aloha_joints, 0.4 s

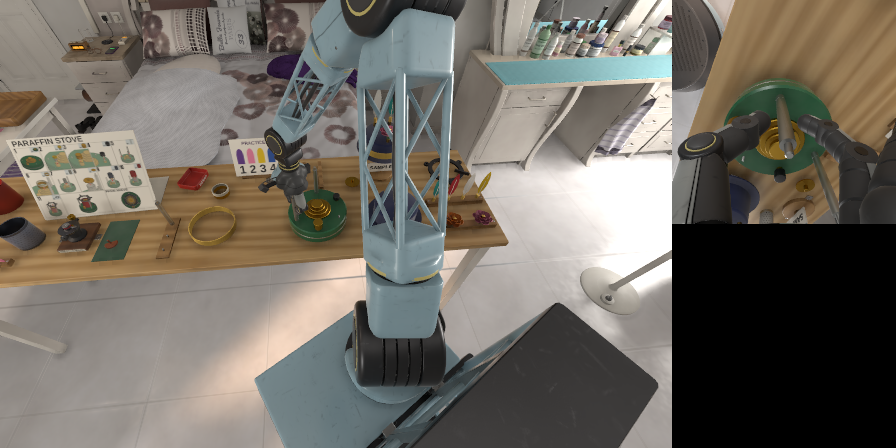R joints 35 29 30 122 -28 30 17, 612 -91 151, 8 0 -100, 100 -3 8, 31, tips 0 -28 176, 30 125 157, 0 26 178, -30 125 157. Torso joints 566. Base. Camera 1 161 870, 50 -35 -79, -57 -82 0
[0.603, 0.509, 0.518, 2.134, -0.486, 0.523, 0.298, 0.20, 0.000, -0.028, 0.176, 0.030, 0.125, 0.157, 0.000, 0.026, 0.178, -0.030, 0.125, 0.157, 0.566, 0.000, 0.000, 0.000]

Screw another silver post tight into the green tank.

[0.830, 0.603, 0.773, 2.109, -0.618, 0.613, -0.377, 0.20, 0.000, -0.028, 0.176, 0.030, 0.125, 0.157, 0.000, 0.026, 0.178, -0.030, 0.125, 0.157, 0.566, 0.000, 0.000, 0.000]
